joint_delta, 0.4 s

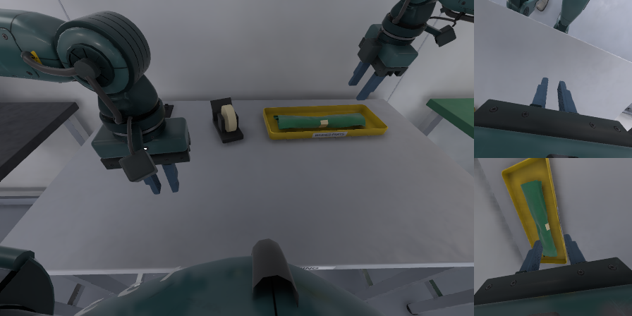R joints 114 34 -106 69 -76 82 -69, 607 -227 175, 25 6 -97, -95 -20 -25, 43. L joints 123 50 -103 135 -65 85 -82, 290 163 122, -1 1 -100, -28 96 1, 20. Torso joints 260. Base. Head 8 45. Camera 109 11 390, 70 10 -71, 14 -99 0

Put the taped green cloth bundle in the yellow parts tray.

R511504502507501516503500 L500500500500500500501500 B500500500
